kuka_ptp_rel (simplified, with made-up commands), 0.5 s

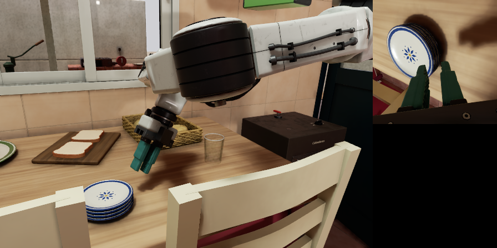R joints -86 83 102 111 -51 -95 154, 670 318 85, 1 51 -86, -1 -86 -51, 21. Torso joints 372. Camera 157 609 386, 72 -62 -31, -65 -76 2

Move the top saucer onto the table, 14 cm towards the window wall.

PTP_REL {A1 -0.27, A2 -1.22, A3 1.56, A4 -3.76, A5 1.82, A6 3.20, A7 2.23}
